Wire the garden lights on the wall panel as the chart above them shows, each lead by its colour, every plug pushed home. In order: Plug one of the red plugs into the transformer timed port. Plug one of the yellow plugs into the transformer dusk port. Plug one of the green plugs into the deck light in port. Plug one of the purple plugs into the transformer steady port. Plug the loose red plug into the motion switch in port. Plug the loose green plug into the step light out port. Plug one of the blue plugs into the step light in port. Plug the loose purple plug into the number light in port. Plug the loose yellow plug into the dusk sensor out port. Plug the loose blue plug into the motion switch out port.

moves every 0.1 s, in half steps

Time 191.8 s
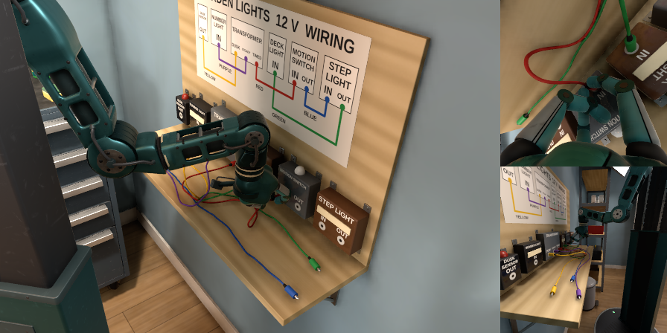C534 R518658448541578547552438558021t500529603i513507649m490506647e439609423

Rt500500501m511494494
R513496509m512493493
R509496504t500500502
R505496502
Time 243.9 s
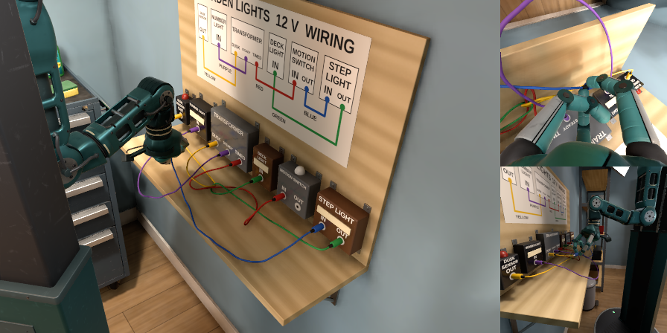C534 R452654489506576565506435576021t500529604i512507650m489507649e411613415

R529458437502570499500
R540468424502566499500
R553482413502558499500
R561492407502550499500
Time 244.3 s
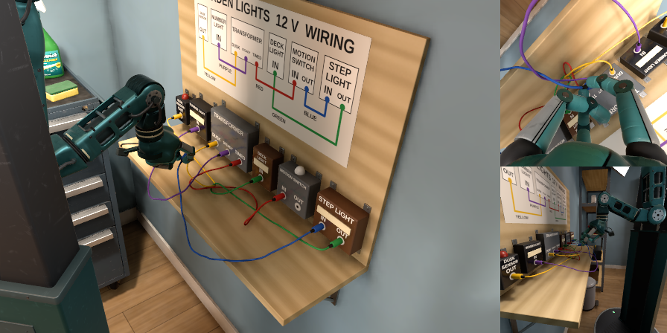C534 R462648471535575556539434564021t500529604i512507650m489507649e402612408

R567496406501544497500
R570500407499540498500
R573502408497536499500
R579504412497536499500
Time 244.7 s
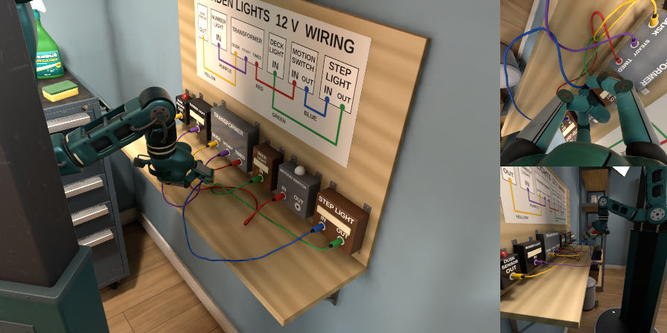C534 R478648450550575544556434550021t500529604i512507650m489507649e398611413

R588508420499534498500
R598510431499530498500
R607514446497524499500
R614518459496520502500
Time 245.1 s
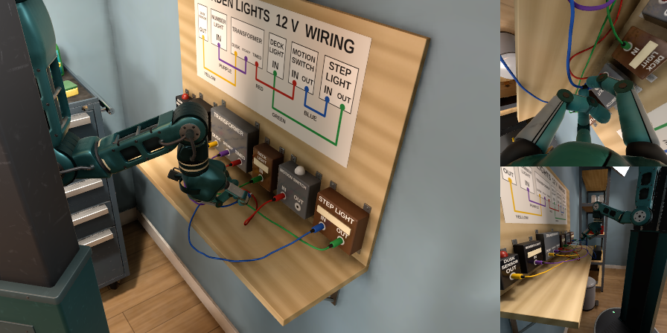C534 R500651436558575532565434537021t500529604i512507650m489506649e412613419

R609524472497516504500
R598526487498512505500
R573526504
R546524513
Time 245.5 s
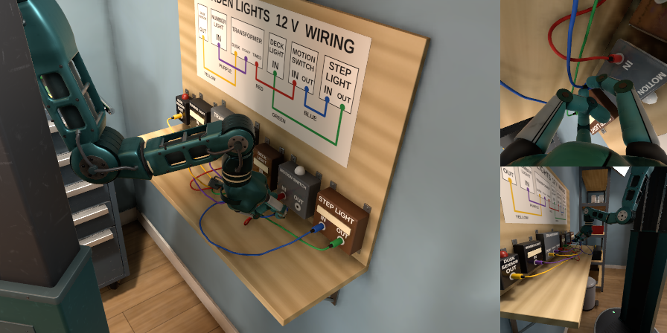C534 R519657434558577528569436533021t500529604i512507650m489506649e431611420

R521514512500502500500
hold
hold
hold
